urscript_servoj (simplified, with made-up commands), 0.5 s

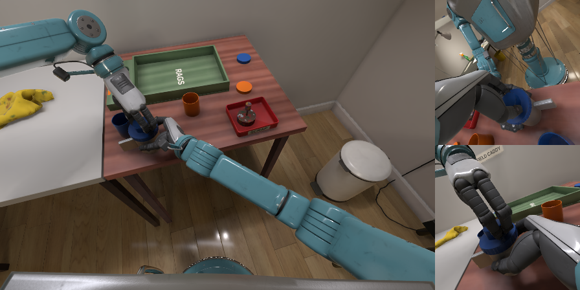R joints 38 -2 -61 80 -2 -29 101, 494 212 43, 3 90 -44, 100 -4 0, 62, tips 16 8 124, 21 84 125, 4 86 125. L joints 96 40 -99 74 128 -84 -102, 494 212 100, 0 -1 -100, 64 77 -1, 30, tips 25 -25 123, 19 -72 125, 3 -69 124. Torso joints 252. Camera 160 1 513, 55 1 -84, 2 -100 0
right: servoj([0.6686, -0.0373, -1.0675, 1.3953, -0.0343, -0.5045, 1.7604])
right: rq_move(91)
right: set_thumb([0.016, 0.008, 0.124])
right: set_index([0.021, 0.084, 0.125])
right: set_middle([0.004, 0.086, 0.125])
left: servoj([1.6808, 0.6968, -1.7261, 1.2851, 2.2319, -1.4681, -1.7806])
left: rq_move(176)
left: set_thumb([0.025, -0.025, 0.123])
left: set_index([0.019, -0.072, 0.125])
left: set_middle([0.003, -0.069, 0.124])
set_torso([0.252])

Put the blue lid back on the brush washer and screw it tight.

right: servoj([0.6866, -0.0301, -1.0799, 1.3902, -0.0010, -0.4975, 1.7553])
right: rq_move(134)
right: set_thumb([0.020, 0.056, 0.110])
right: set_index([0.021, 0.054, 0.120])
right: set_middle([0.005, 0.068, 0.121])
left: servoj([1.6652, 0.5680, -1.7218, 1.1571, 2.1588, -1.6691, -2.0600])
left: rq_move(220)
left: set_thumb([0.010, -0.061, 0.109])
left: set_index([0.020, -0.048, 0.117])
left: set_middle([0.004, -0.059, 0.121])
